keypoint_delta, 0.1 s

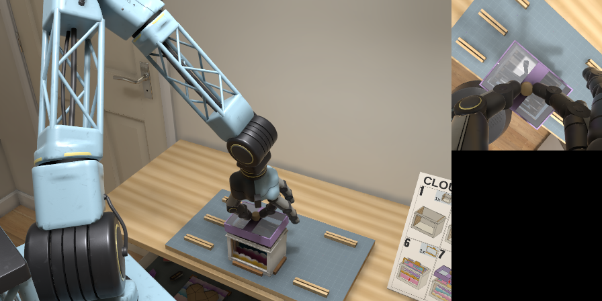R 40 791 982, 3 94 33, 100 -6 8, 15, tips 0 -21 176, 30 93 177, 0 18 178, -30 94 177. Base. Camera 1767, -2 53 85, 100 4 0

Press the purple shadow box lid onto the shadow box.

R498502500516500501486502498t500511496i500501499m500483493r500500500 B500500500
